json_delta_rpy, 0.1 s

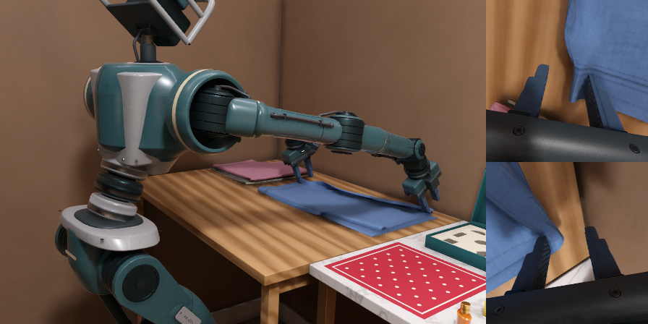R 736 -384 803, 57 -7 -82, 81 -12 57, 40. L 679 57 797, 35 -6 -93, -93 13 -36, 40. Base. Camera -562 -1023 1227, 64 73 -23, 75 -66 2

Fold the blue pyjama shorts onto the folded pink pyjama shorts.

{"right": {"position": {"x": 2.1, "y": -0.2, "z": 0.0}, "rotation": {"roll": 0.2, "pitch": -0.7, "yaw": 0.0}}, "left": {"position": {"x": 2.3, "y": -0.1, "z": 0.6}, "rotation": {"roll": -0.1, "pitch": -0.6, "yaw": 0.0}}}
